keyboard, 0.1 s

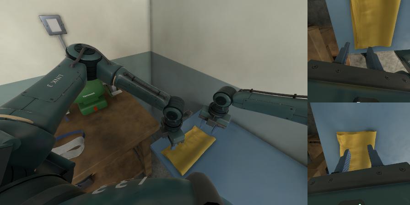R 262 454 321, 3 100 4, 80 0 -60, 44. L 74 454 252, 4 100 0, 34 -1 -94, 44. Base. Head 20 41. Camera 532, 0 66 75, 100 0 0

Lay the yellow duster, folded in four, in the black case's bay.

R> d2 r1 s9 q4 x1 L> d1 r1 w6 e4
